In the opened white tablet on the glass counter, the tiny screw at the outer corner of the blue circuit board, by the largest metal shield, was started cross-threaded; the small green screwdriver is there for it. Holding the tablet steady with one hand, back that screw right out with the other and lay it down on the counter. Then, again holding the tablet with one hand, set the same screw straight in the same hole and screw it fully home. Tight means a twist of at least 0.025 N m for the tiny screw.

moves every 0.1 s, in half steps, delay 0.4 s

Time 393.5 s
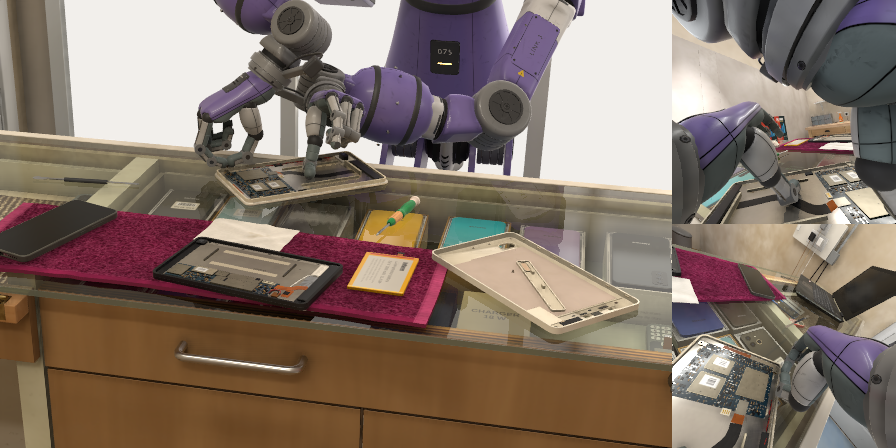C523 R463635610496600492404494473000t518540606i520553608m507544568r490542560e449561678 L497625597488557419458571556050t512498620i515411624m506456574r490460566e565630664

Rt501502499
hold
Rt500502499r500499501
hold
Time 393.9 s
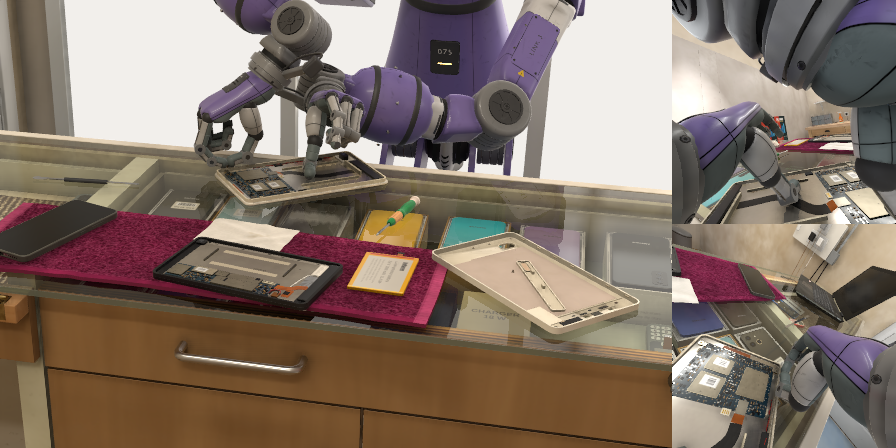C523 R463635610496600492404494473000t518540606i520553608m507544568r490542560e449561678 L497625597488557419458571556050t512498620i515411624m506456574r490460566e565630664

hold
hold
hold
hold
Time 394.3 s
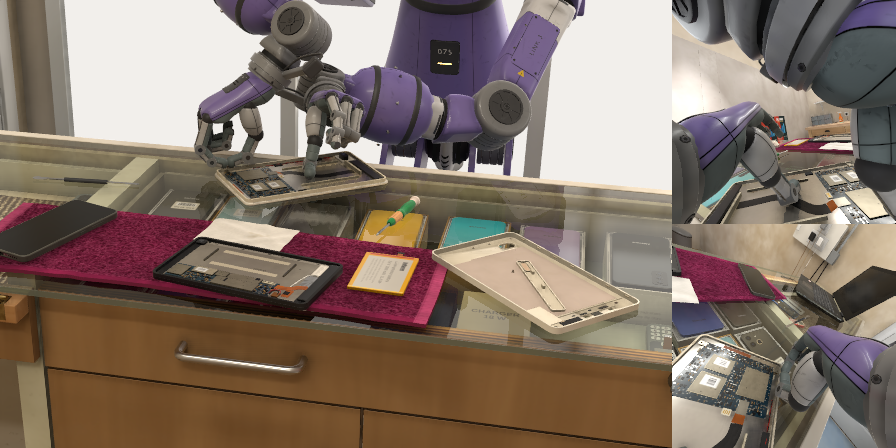C523 R463635610496600492404494473000t518540606i520553608m507544568r490541560e449561678 L497625597488557419458571556050t512498620i515411624m506456574r490460566e565630664

R500500498
hold
R500500496
hold
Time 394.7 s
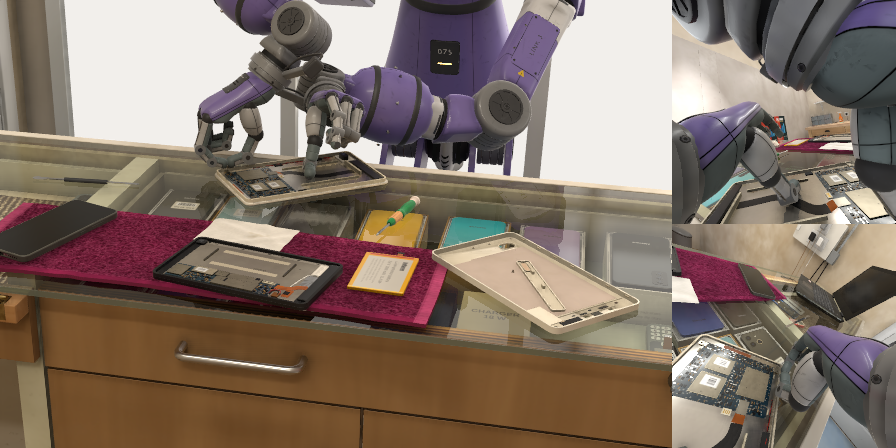C523 R463635610496600492404494473000t518540606i520553608m507544568r490541561e449561678 L497625597488557419458571556050t512498620i515411624m506456574r490460566e565630664

hold
hold
R500502498
hold
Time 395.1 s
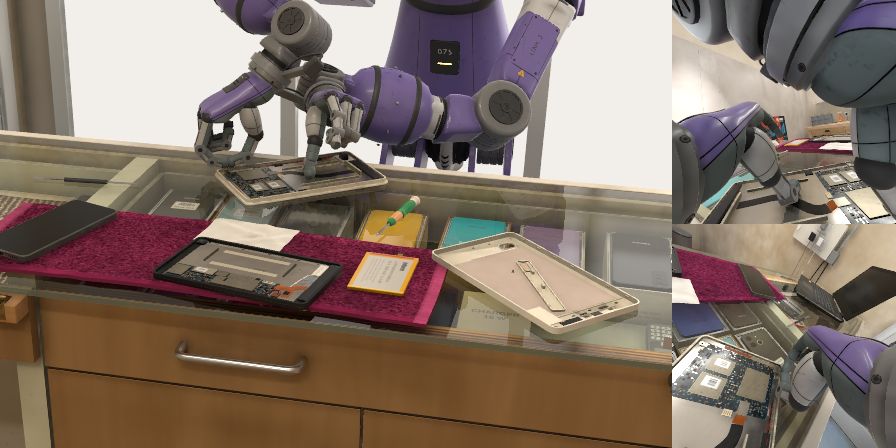C523 R463635610496600492404494473000t518540606i520553608m507544568r490541561e449561678 L497625597488557419458571556050t512498620i515411624m506456574r490460566e565630664

hold
hold
hold
hold
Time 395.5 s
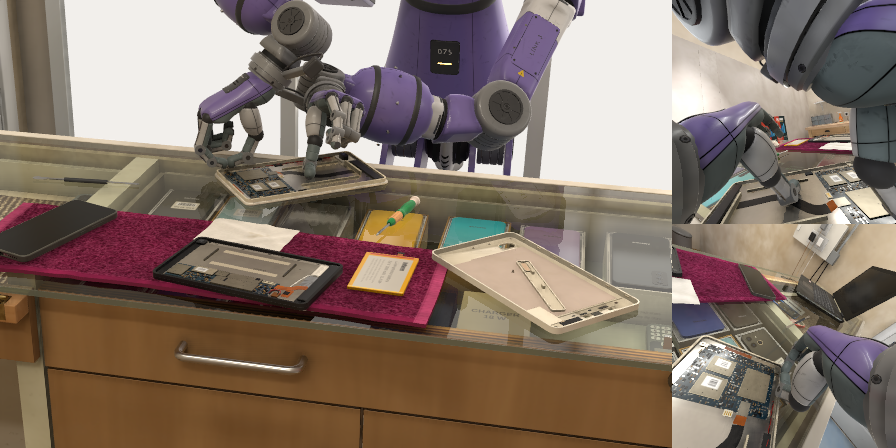C523 R464635610496600492404494473000t518540606i520553608m507544568r490541561e449561678 L497625597488557419458571556050t512498620i515411624m506456574r490460566e565630664

hold
R500500498
hold
hold
